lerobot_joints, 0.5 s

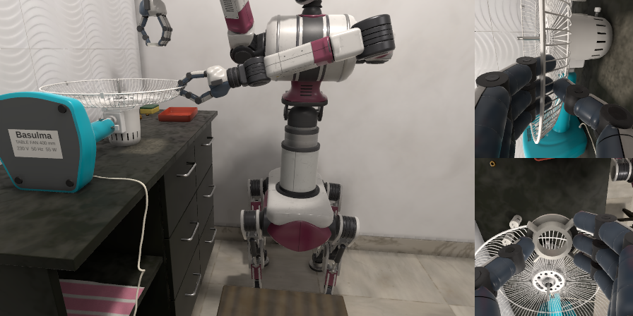R joints 148 4 -112 112 -141 84 -32, 143 -568 1184, 0 0 -100, 1 100 0, 37, tips 0 -28 145, 23 27 147, 0 26 146, -23 27 147. L joints 104 -14 74 90 -10 12 -72, 384 -398 1037, 1 -97 -24, 1 24 -97, 0, tips 0 8 144, 23 -7 147, 0 -8 147, -23 -8 148. Torso joints 180. Camera 1323 -117 1156, -94 -11 -33, -12 99 0
{"right_j1.pos": 148.2, "right_j2.pos": 3.6, "right_j3.pos": -111.6, "right_j4.pos": 112.2, "right_j5.pos": -141.5, "right_j6.pos": 83.7, "right_j7.pos": -32.5, "right_grip.pos": 29, "right_thumb_x.pos": 0.0, "right_thumb_y.pos": -28.4, "right_thumb_z.pos": 144.8, "right_index_x.pos": 23.0, "right_index_y.pos": 27.1, "right_index_z.pos": 146.7, "right_middle_x.pos": 0.0, "right_middle_y.pos": 26.3, "right_middle_z.pos": 146.4, "right_ring_x.pos": -23.0, "right_ring_y.pos": 26.6, "right_ring_z.pos": 146.6, "left_j1.pos": 103.9, "left_j2.pos": -13.6, "left_j3.pos": 73.9, "left_j4.pos": 89.6, "left_j5.pos": -9.7, "left_j6.pos": 12.1, "left_j7.pos": -72.0, "left_grip.pos": 0, "left_thumb_x.pos": 0.0, "left_thumb_y.pos": 8.4, "left_thumb_z.pos": 143.6, "left_index_x.pos": 23.0, "left_index_y.pos": -7.5, "left_index_z.pos": 147.4, "left_middle_x.pos": 0.0, "left_middle_y.pos": -7.7, "left_middle_z.pos": 147.2, "left_ring_x.pos": -23.0, "left_ring_y.pos": -7.8, "left_ring_z.pos": 147.5, "t1.pos": 179.9}

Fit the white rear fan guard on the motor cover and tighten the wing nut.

{"right_j1.pos": 149.1, "right_j2.pos": 0.4, "right_j3.pos": -93.1, "right_j4.pos": 107.1, "right_j5.pos": -139.7, "right_j6.pos": 78.6, "right_j7.pos": -73.0, "right_grip.pos": 17, "right_thumb_x.pos": 0.0, "right_thumb_y.pos": -20.3, "right_thumb_z.pos": 142.8, "right_index_x.pos": 23.0, "right_index_y.pos": 22.0, "right_index_z.pos": 145.7, "right_middle_x.pos": 0.0, "right_middle_y.pos": 22.3, "right_middle_z.pos": 146.3, "right_ring_x.pos": -23.0, "right_ring_y.pos": 21.4, "right_ring_z.pos": 145.6, "left_j1.pos": 102.9, "left_j2.pos": -13.3, "left_j3.pos": 74.3, "left_j4.pos": 89.8, "left_j5.pos": -10.7, "left_j6.pos": 12.4, "left_j7.pos": -72.4, "left_grip.pos": 20, "left_thumb_x.pos": 0.0, "left_thumb_y.pos": 29.2, "left_thumb_z.pos": 144.4, "left_index_x.pos": 23.0, "left_index_y.pos": -24.5, "left_index_z.pos": 146.6, "left_middle_x.pos": 0.0, "left_middle_y.pos": -20.5, "left_middle_z.pos": 145.5, "left_ring_x.pos": -23.0, "left_ring_y.pos": -24.4, "left_ring_z.pos": 146.8, "t1.pos": 180.1}
